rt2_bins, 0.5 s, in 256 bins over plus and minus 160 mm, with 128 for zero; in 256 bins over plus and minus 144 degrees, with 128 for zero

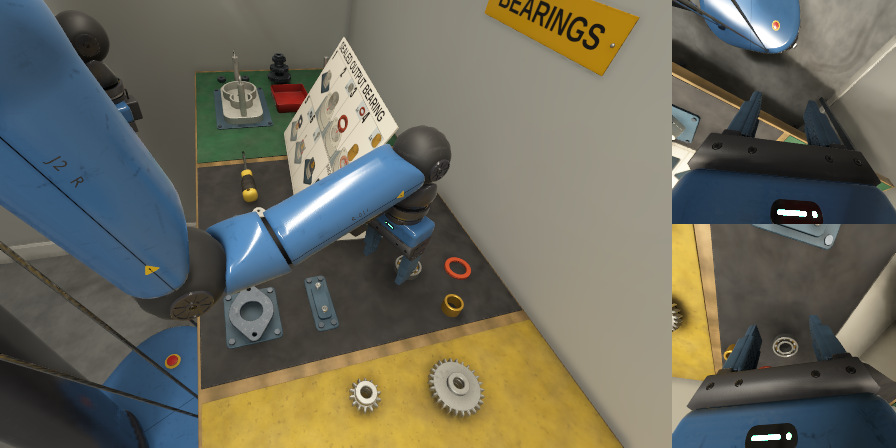R 462 -281 68, -1 0 -100, 0 100 0, 68. L 204 215 99, 0 0 -100, 0 100 0, 60. Base. Camera 119 -483 537, 50 49 -71, 76 -64 9

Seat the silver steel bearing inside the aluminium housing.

0 175 123 117 128 128 128 71 128 128 128 128 128 128 92 128 128 128
